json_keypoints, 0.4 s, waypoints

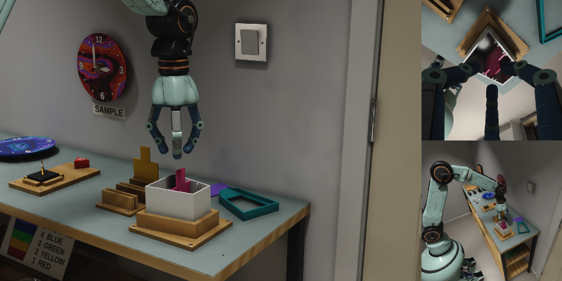R 454 -112 165, -1 -1 -100, 1 -100 1, 34, tips 0 -27 147, 21 13 146, -21 13 146. Base. Camera -447 -603 472, 87 40 -27, 42 -91 -1
{"arm": {"points": [454.4, -110.3, 284.8, 453.3, -84.8, 164.4, 453.9, -139.1, 165.2], "thumb": [0.0, -26.6, 146.5], "index": [20.7, 12.7, 146.4], "middle": [-21.1, 12.8, 146.4]}, "base": [0.0, 0.0, 0.000]}

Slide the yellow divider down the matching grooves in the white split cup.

{"arm": {"points": [502.2, -50.3, 290.0, 484.4, -30.1, 169.8, 519.6, -72.8, 170.2], "thumb": [0.0, -26.6, 146.7], "index": [22.4, 12.9, 146.5], "middle": [-22.6, 13.3, 146.9]}}
